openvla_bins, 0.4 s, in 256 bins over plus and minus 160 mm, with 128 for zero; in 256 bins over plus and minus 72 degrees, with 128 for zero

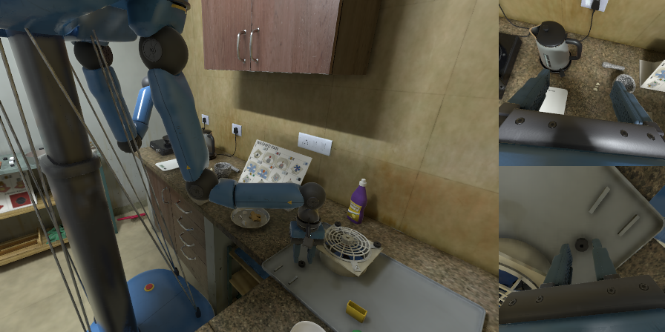R 168 289 733, -3 92 38, -100 -4 3, 33. L -377 -298 1304, 51 48 71, 67 30 -68, 94. Base. Camera 1326, 3 -92 -39

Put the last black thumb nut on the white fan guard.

128 141 134 128 128 128 90 128 128 128 128 128 128 255 128 128 128
